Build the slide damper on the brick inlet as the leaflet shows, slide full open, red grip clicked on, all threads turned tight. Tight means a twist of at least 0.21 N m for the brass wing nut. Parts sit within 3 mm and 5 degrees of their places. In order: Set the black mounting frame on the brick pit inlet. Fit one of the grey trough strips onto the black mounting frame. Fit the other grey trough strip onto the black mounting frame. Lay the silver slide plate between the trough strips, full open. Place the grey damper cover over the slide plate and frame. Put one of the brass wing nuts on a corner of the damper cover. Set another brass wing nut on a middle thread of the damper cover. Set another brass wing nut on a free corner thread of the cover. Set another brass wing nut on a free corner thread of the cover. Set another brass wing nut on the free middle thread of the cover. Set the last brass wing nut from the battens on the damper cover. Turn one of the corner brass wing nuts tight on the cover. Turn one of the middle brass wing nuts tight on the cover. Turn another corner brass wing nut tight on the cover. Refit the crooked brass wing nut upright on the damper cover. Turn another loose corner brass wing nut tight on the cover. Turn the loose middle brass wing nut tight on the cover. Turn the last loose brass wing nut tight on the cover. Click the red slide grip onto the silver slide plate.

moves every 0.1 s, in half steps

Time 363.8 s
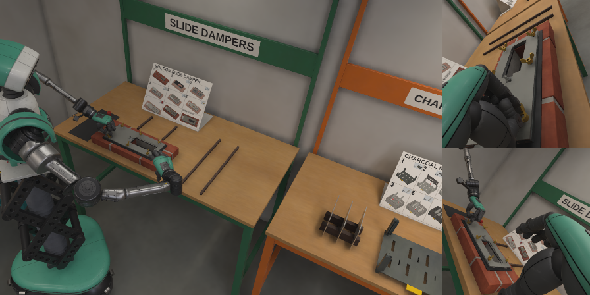C541 R447792543470577557465436568096t515492624i521602625m504603625r487603621l473598605e395762476 L370834645531594486407532516000t521455580i516446626m506456574r490460566l478461560e264752674

Li501506498
Li501509497
Li502511496
L500496477i502512496
L505496487i502513496
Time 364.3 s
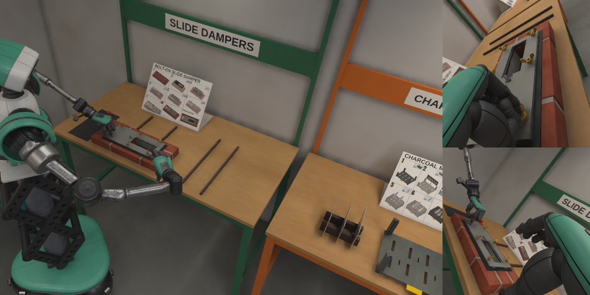C541 R447792543470577557465436568096t515492624i521602625m504603625r487603621l473598605e395762476 L370834645531594486407533516000t521455580i516448626m506456574r490460566l478461560e264752674

L509492499i502513496
L510486508i501509497
L513466500500496500500i501507497
L516446484500488500500
L524450462499478502500i500499501e496516494
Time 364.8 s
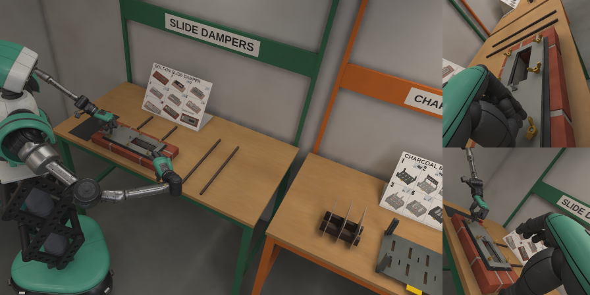C541 R447792542470577557465436568096t515492624i521602625m504603625r487603621l473598605e395762475 L374827644531594486406533513000t521456580i518459622m506456574r490460566l478461560e265750675

L537462449500470500500i499494502e513542492
L550480452501464498500
L557498463501464498500
L564512475502466501500
L564522486502466501500
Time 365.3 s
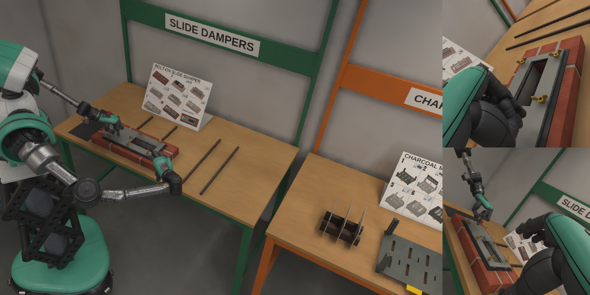C541 R447792542470577557465436568096t515492624i521602625m504603625r487603621l473598605e395762476 L387823634534594496407533484000t521456580i518455624m506456574r490460566l478461560e274767671

L553522495500472500500
L535518497500482500500
L519510500
L506504500
hold
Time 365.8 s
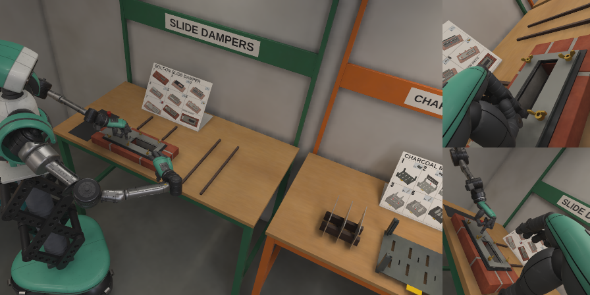C541 R447792542470577557465436568096t515492624i521602625m504603625r487603621l473598605e395762476 L396827633534594501410533471000t521456580i518455624m506456574r490460566l478461560e282778665

hold
L491504490500498500500
L482510483
L489522488
L504530501
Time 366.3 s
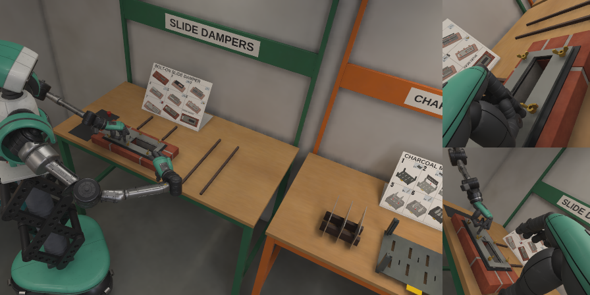C541 R447792542470577557465436568096t515492624i521602625m504603625r487603621l473598605e395762476 L393829631534594501410533470000t521456580i518455624m506456574r490460566l478461560e280779664

L519522513
L528510518
L527502507e523500500
L519498488i500498501
L509498469i499495502
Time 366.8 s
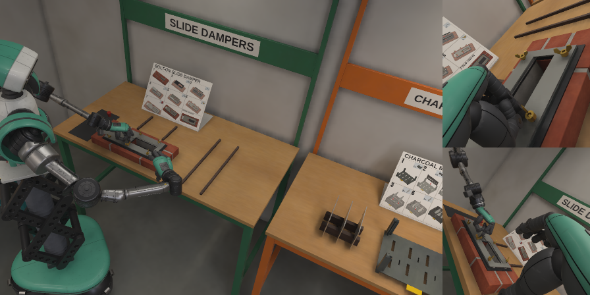C541 R447791542470577557465436568096t515492624i521602625m504603625r487603621l473598605e395762476 L399833632534594501410533470000t521456580i518455624m506456574r490460566l478461560e285781663

L500498458i499497501
L488498456i499498501
L478500459
L473500480
L475500504i500502499
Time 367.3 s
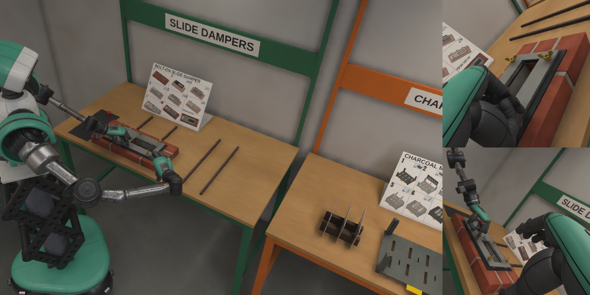C541 R447792542470577557465436568096t515492624i521602625m504603625r487603621l473598605e395762476 L396833625534594501410533470000t521455580i516447626m506456574r490460566l478461560e284784660

L488500530i500503499
L500500542i501504499
L511502553i500504499
L518502551i500502499
L523502525i499497501
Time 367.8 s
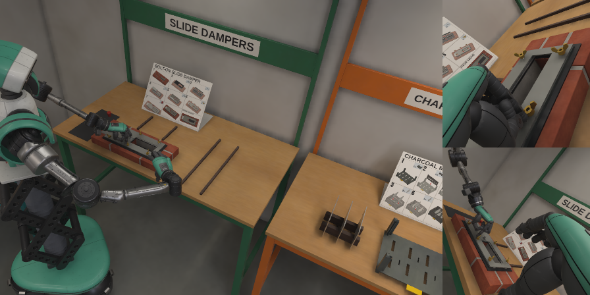C541 R446791542470577557465436568096t515492624i521602625m504603625r487603621l473598605e395762476 L397832633534594501410533471000t521456580i519461621m506456574r490460566l478461560e282780663

L523502500i499493503
L514500473i498492504
L502500456i498491504e512514489
L488500449i499493502
L480498455i499498500
